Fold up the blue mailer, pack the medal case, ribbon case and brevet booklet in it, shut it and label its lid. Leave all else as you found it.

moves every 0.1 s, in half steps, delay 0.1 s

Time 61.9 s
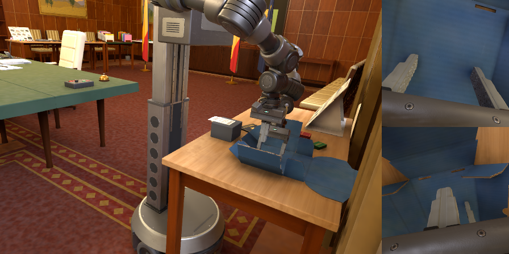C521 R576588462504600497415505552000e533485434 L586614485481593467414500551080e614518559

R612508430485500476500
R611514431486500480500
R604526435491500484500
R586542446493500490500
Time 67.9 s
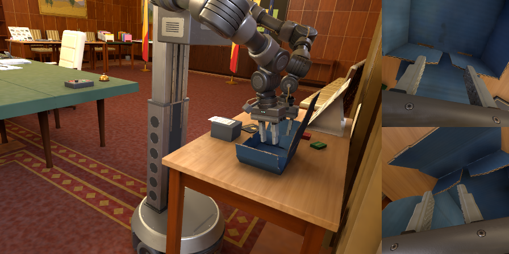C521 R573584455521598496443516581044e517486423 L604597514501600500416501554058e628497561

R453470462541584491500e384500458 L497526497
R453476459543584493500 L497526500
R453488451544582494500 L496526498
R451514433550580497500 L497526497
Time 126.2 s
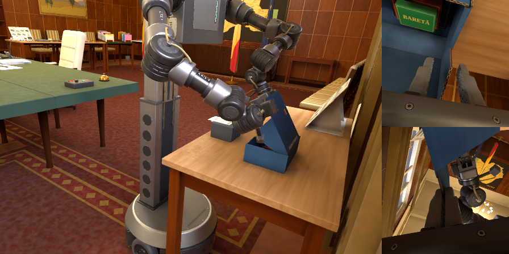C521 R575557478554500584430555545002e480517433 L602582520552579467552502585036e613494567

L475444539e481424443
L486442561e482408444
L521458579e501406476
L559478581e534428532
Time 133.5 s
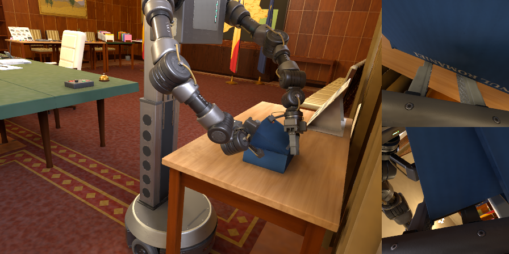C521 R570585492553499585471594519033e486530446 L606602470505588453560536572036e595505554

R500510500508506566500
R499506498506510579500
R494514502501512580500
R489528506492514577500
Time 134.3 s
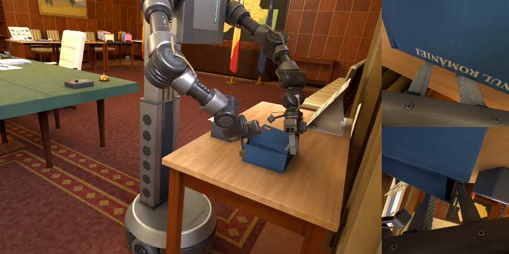C521 R568593493549542576417549526033e482523439 L605602470504588453560536572036e595505554

R498522501
hold
hold
hold
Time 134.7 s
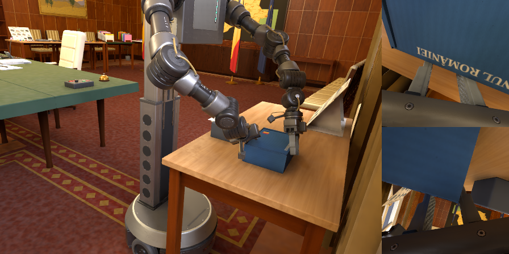C521 R568598493548547574415547525033e484524440 L605602470504588453560536572036e595505554

R498486501501498502497 L521454501
R500470500500500503500e496480483 L540408508501494502500
R504456499495502504500 L539380538506474508500
R506452498491506511500 L510390575512454514500
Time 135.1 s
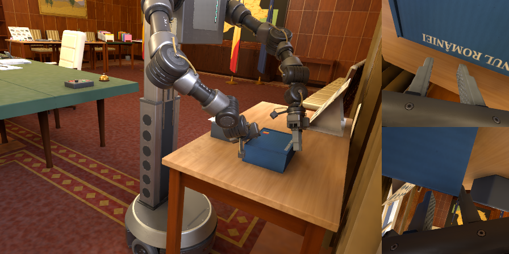C521 R568595493547547574415546525030e483521437 L610592471505588453557536574036e605495558

R511448491482514523500 L485402604514434520500
R514446483471522534500 L472420620517424520500e560454562
R516444479462526542500 L465452633518420522500e543476555
R516442476459530547500 L460478643519418523500
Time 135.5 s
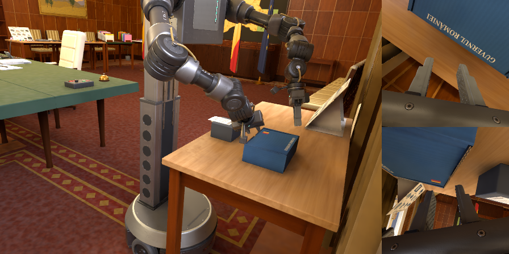C521 R570585491545564562411536528030e484513432 L607574490512593465517533593036e617486570

R517442473457530549500 L458498650519418523500
R517440473457532549500 L456502654519418523500e525492542
R515440474456530550500 L456504654519418523500e527458532
R514436476457530551500e654394538 L454508651520416525500e524448529
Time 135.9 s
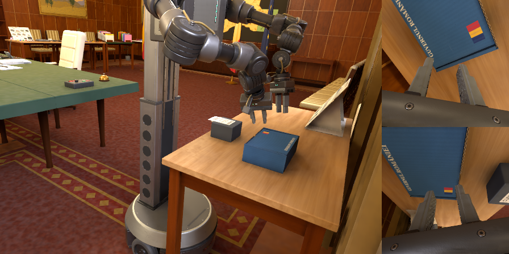C521 R573574486531590532410517539030e504499431 L599573518512598482463521590036e623484579

R512434474457530551500e662368557 L459532628520416525500e514474523
R511436473457530549500e648358572 L467554598522420523500e507512520
R505458481471522534500e598404559 L481548555514448517500
R502480490 L491524523508476509500
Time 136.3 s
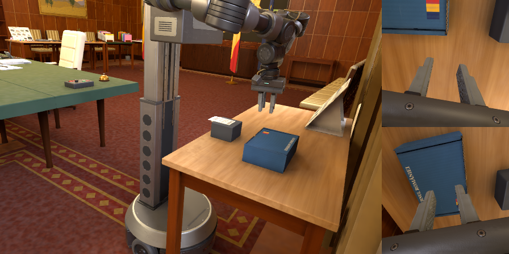C521 R575563482508600506415503552030e525481439 L593577538504600496424505564036e625482583

hold
hold
R496500498
hold
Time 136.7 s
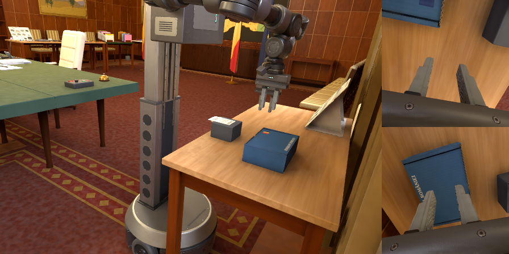C521 R575561480500600500417500556030e531475443 L592580541500600500417500556036e625484584

L503502503
R502498506 L503502503
R499498506
L498500501
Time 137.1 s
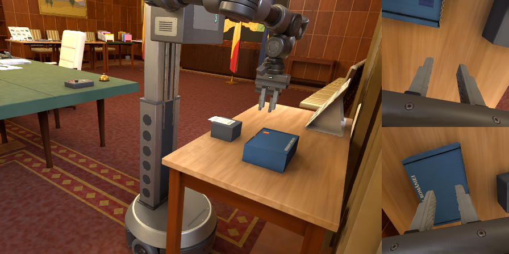C521 R575561481500600500417500556030e531475443 L592581542500600500417500556036e625484584

hold
hold
hold
B499500500
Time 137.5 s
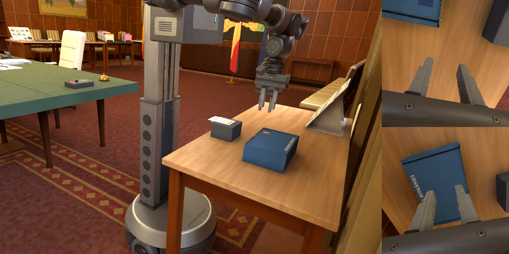C521 R575560481500600500417500556030e531475443 L592581542500600500417500556036e625484585

B493500500
B481500500
B468500497
B456501491
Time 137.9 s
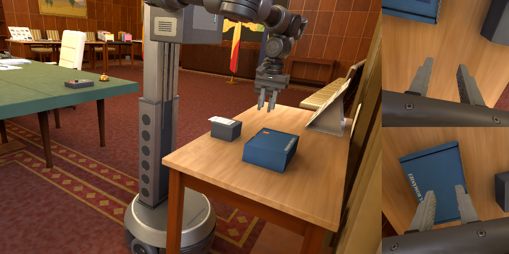C521 R574561483500600501416499555030e530475446 L591581544499600500417499555036e622484588

B446501489
R491496502499500498500 B439502491
B434502493
B433502494
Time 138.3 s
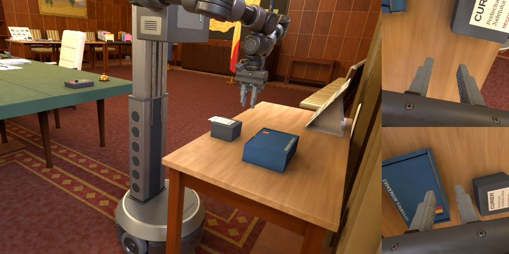C521 R552560497500600500417500556030e506475461 L569581557500600500417500556036e599484602

B433502497
B438502497
R498498501 B444502498
B454502500
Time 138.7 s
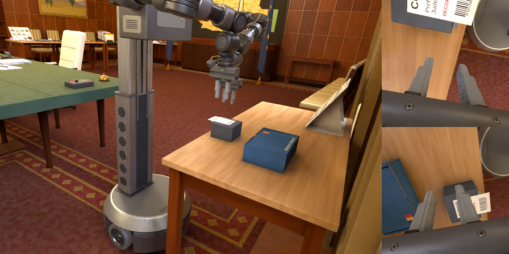C521 R532561509500600500418500557030e488475472 L549581570500600500418500557036e582484613

B465502502
B477501503
hold
hold
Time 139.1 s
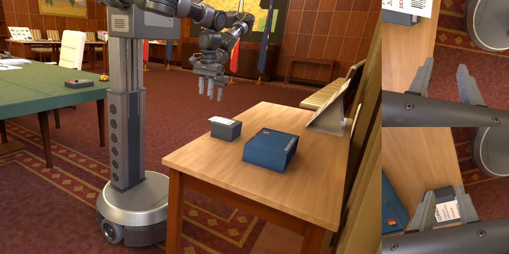C521 R518560518501600500418501557030e474475481 L535580578500600500418500557036e569484621

hold
hold
hold
hold
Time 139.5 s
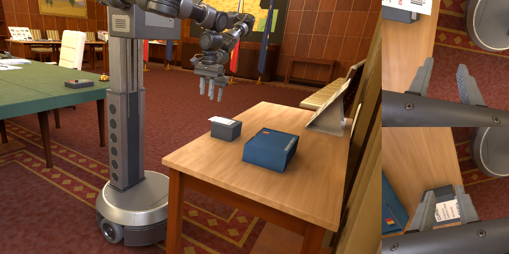C521 R519561518500600500418500557030e475475481 L536581579500600500418500557036e569484622

L498498501
hold
hold
hold
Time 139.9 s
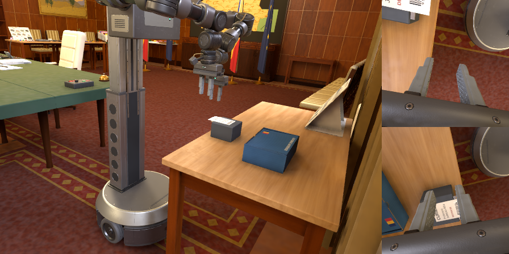C521 R518560518500600500418500557030e475475481 L536581579500600500418500557036e569484622

hold
R505530537505472478500e491506492 B500500500
R513560575507444455500e472542482
R514580601511426441500e450586474
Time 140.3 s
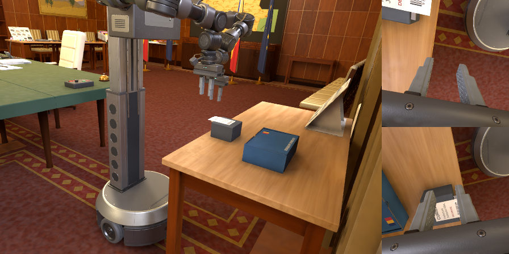C521 R519562520504600501415503553030e474475481 L536581579500600500418500557036e569484622

R515578602511424438500e434614477
R513574599512428440500
R507566596513440444500
R496548576521480456500
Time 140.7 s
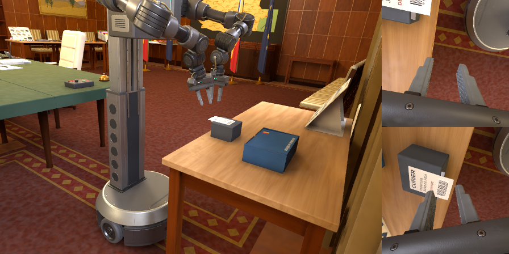C521 R522578541539590521408539505030e461499477 L536581579500600500418500557036e569484622

R485530554528518471500
R477514535530548480500
R475506529527554480500
R478504529514542470500e396612535
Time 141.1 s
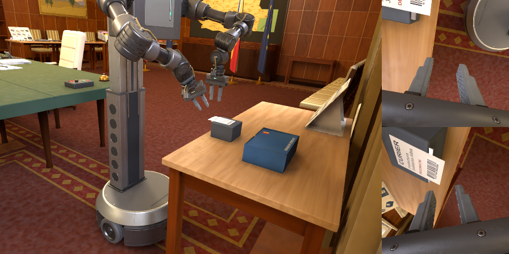C521 R520584551558576528419554523030e445516478 L536581579500600500418500557036e569484622

R485506528499526459500e385626562
R489510527486514452500e387630590
R492512528476508444500e402620611
R493514532468504438500e420604619
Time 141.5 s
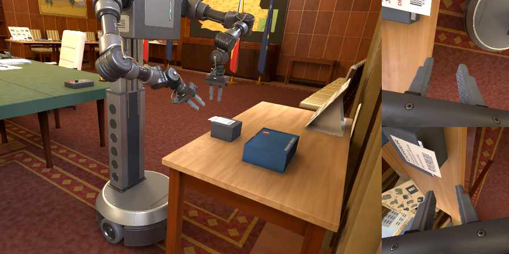C521 R517585556577561519436569535030e429533487 L536581579500600500418500557036e569484622

R499516527466504437500e448578609
R511520517469504445500
R528526500478502461500
R547534481488500479500
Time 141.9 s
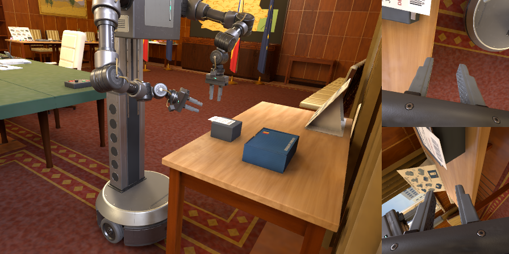C521 R518589562596528507471594518030e419550509 L536581579500600500418500557036e569484622

R546530474
R529518481
hold
hold
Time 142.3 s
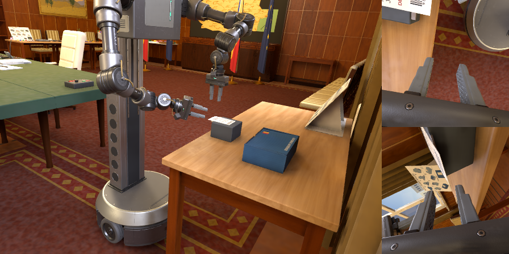C521 R525593558597522507477596515030e423550510 L536581579500600500418500557036e569484622

hold
hold
hold
hold
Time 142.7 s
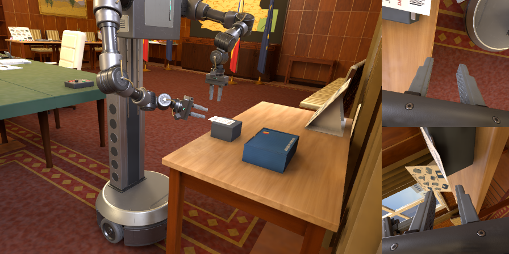C521 R525593558597523506477596515030e423550510 L536581579500600500418500557036e569484622

R499500498
hold
R499500498
hold
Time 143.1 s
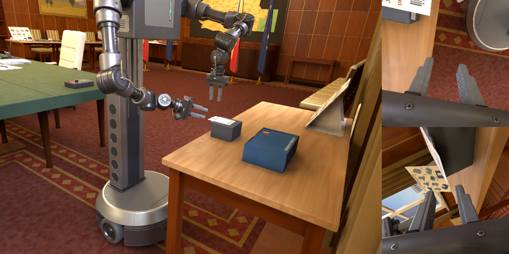C521 R525594558597523506477596515030e423550510 L536581579500600500418500557036e569484622

hold
R515512490
R529522481
R538522476
R534514479
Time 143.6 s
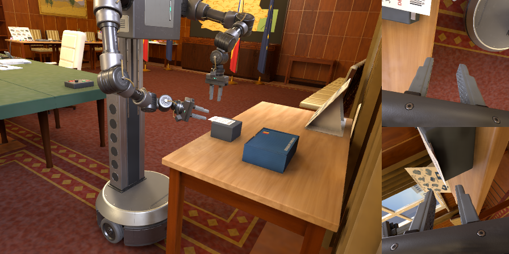C521 R528596556597523506477596515030e425550511 L536581579500600500418500557036e569484622

R530506480
R526502484
R516500491
hold
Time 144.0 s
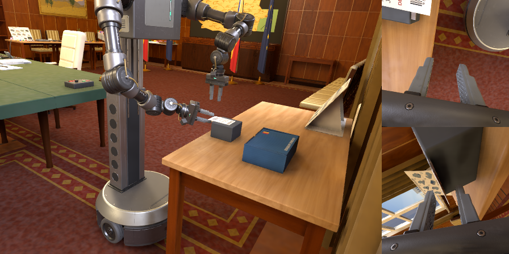C521 R533597552597523506477596515030e428550510 L536581579500600500418500557036e569484622

R502498499
hold
hold
hold
R498500501500500500470
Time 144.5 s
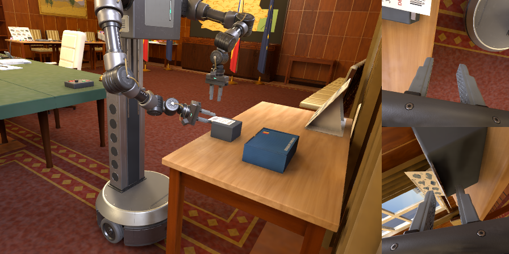C521 R534597552597523506477596515030e429549510 L536581579500600500418500557036e569484622

hold
hold
R500500500
hold
hold
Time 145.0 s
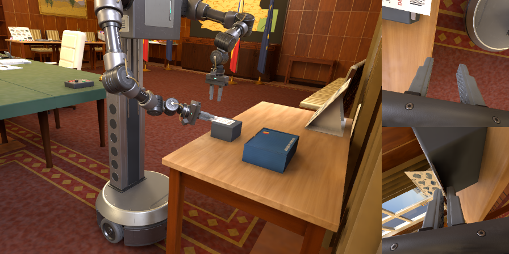C521 R534596552597521506478596515002e429549510 L536580579500600500418500557036e569484622

hold
hold
hold
hold
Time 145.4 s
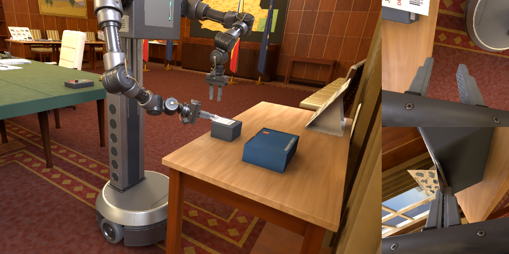C521 R534595552598520506479597514001e428549510 L536581579500600500418500557036e569484622

R500512500
R498500501e504494489
R494482502502500506500e500490479
R488448505e493486467
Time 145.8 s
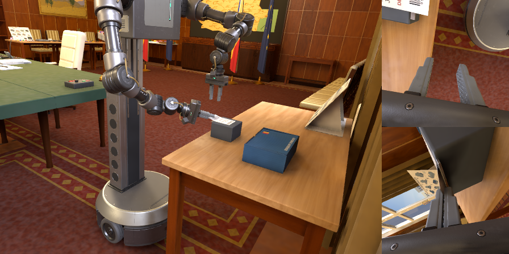C521 R534595552598521506478597514000e429549510 L536581579500600500418500557036e569484622

R477418504501502502500e482482460
R457416476500510500500e464484457
R438436442500520500500e444486461
R421462407500528500500e422490466
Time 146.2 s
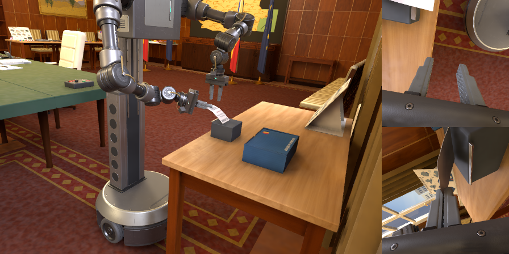C521 R527581548597523501478596516000e423546501 L536581579500600500418500557036e569484622

R413476385500532500500e413488468
R406486375500536500500e410486471
R404488374500536500500e414482476
R404486377500536497500e419480479
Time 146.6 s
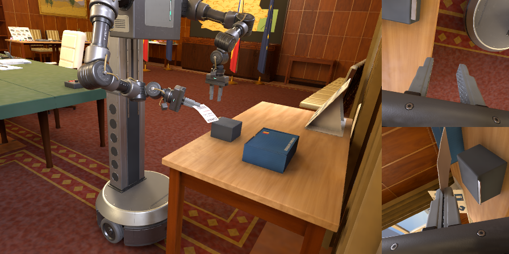C521 R510577526595523480481596521000e406543495 L536581579500600500418500557036e569484622

R409488383499534498500e421480483
R439492421499524498500e445488494
Re473496502
hold
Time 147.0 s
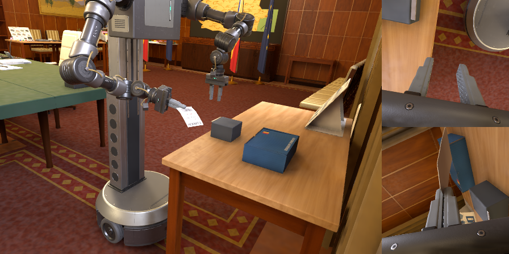C521 R497575510591523465485596523000e396540492 L536581579500600500418500557036e569484622

hold
hold
R500500500
hold
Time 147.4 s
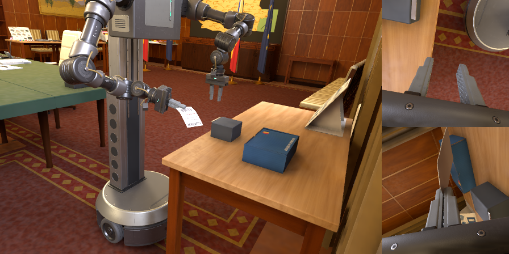C521 R498575510591522465485596523000e395540493 L536581579500600500418500557036e569484622

B507500499
B518500498
B531500497
B543500496
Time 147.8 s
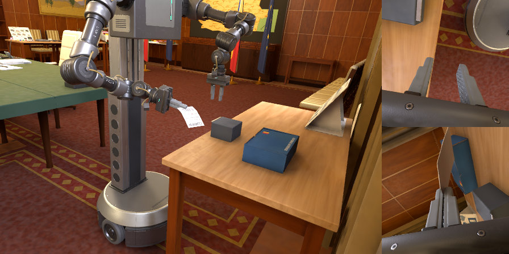C521 R502574507591522465486596523000e400540489 L540580576500600499418501557036e574484618

B554500494
B561499493
B565499493
B567499495
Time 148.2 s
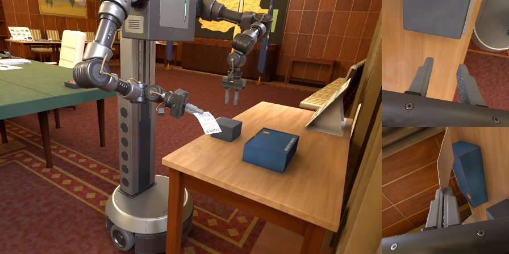C521 R518575493590522463486596523000e413540480 L558581561500600500419500558036e589484606

B566500496
B562500495
B554500495
B546500495
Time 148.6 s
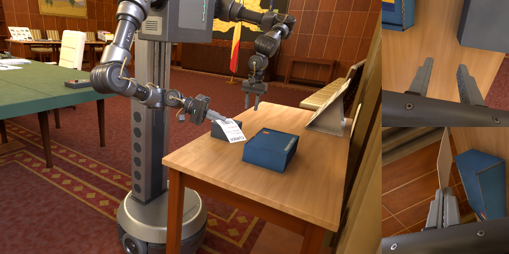C521 R539575477590523462486596524000e433540465 L579581544500600500419500559036e611484588

B534500497
B521500498
B509500499
hold
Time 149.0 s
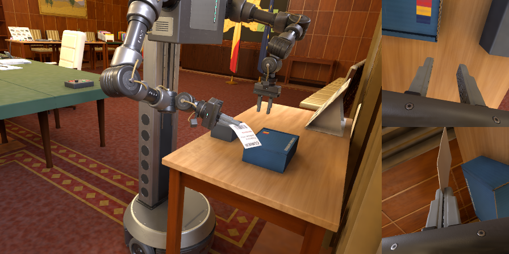C521 R548575468589523461486596524000e445540456 L589581535500600500420500560036e624484577

hold
hold
hold
R507502502500498500500 L505502493500504500490
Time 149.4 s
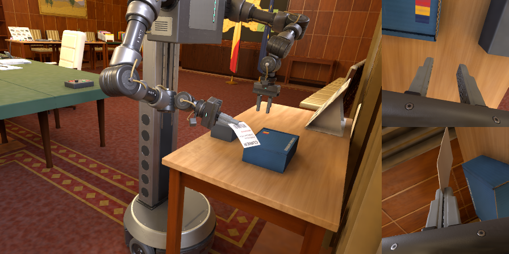C521 R547575469589522461486596524000e444540456 L588580536500600500420500560036e623484577

R529504520500490500500 L515502475502528493500
R551504541500480500500 L526500452503552486500
R568506551500474500500 L536500435504568480500
R573510553500470500500 L539500430504572480500
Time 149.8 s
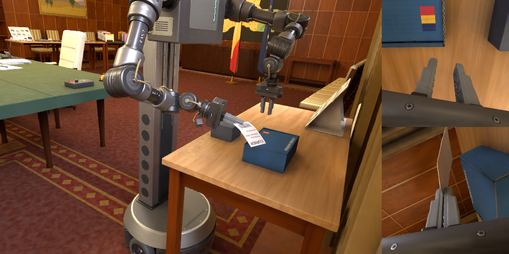C521 R554575474592522469484596522000e447540456 L592581530505600501435503576026e622483573

R574508554501470501500e557494483 L539502430504574480500
R572508556501470501500e560490483 L539502430504574480500
R571506554500472500500e560490486 L537500431502574482500
R570508556500470500500e561492490 L536500429502574482500
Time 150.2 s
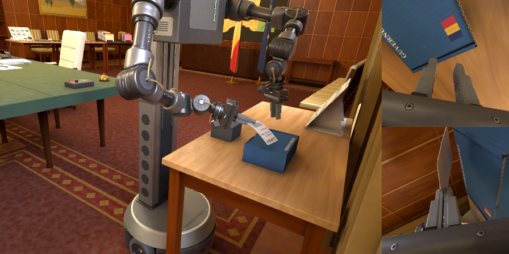C521 R570577485597522489480596519000e461539453 L600581515519598497485506599026e614479560

R568508554500470500500e563492492 L536500429504574480500e471480459
R564510550501474501500 L535500428504574480500e471482462
R546518536501480501500 L535500425504576480500e476490471
R526528520 L533500432502570482500e484504482
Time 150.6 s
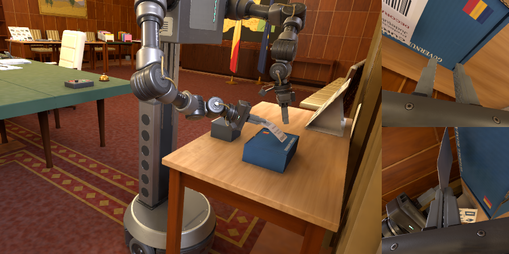C521 R581579494597522504477596516000e470539452 L606581503526596489528503596026e609476554

R508524509500494500500 L522500456499546487500e492506491
R503510503 L509498481499522493500e499502499
Le500500500
L499500501500500500500
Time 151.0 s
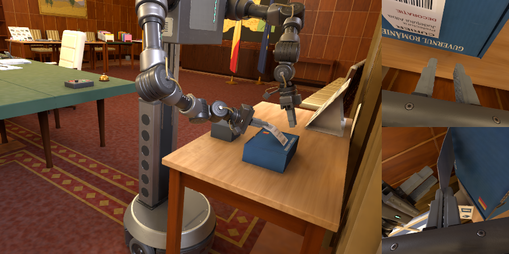C521 R583583496597522508477596515000e473539453 L609581495530594482553500585026e607476551

hold
hold
hold
hold
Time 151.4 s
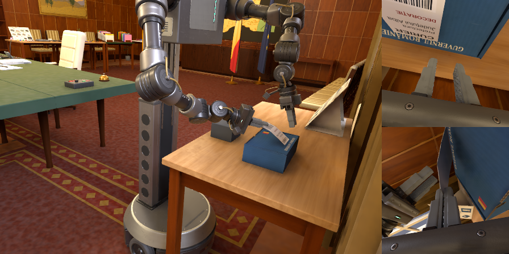C521 R583583496597522508477596515000e473539453 L609582496529594482552500585026e607477551

L499498499
hold
hold
hold
R499510499 L488508484
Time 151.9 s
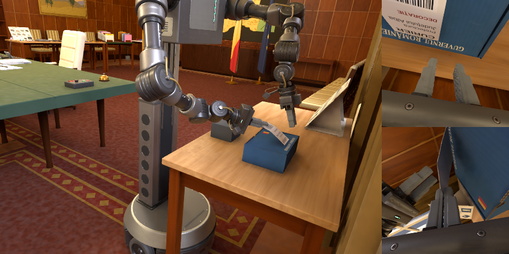C521 R583583496597522508477596515000e473539453 L609581495529594482552500585026e607476551

R496522498 L479516468
R493530501 L470522455e463536474
R490530501 L471522453e461542476
R490528507 L474524456e460542477
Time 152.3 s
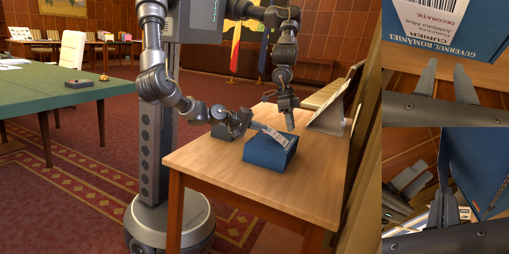C521 R582587495597522508477596515000e473540456 L605585488529594482552500585026e601482547

R490528507 L478528464e460542477
R491530505 L484536474e468548489
R491530505 L491544487
R496518504 L496538496
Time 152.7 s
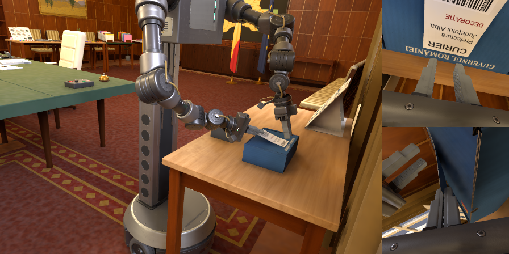C521 R580592496597522508477596515000e472542458 L602590483529594483552500585026e595489543

L500526500
L501518501
L500514500
L500510500
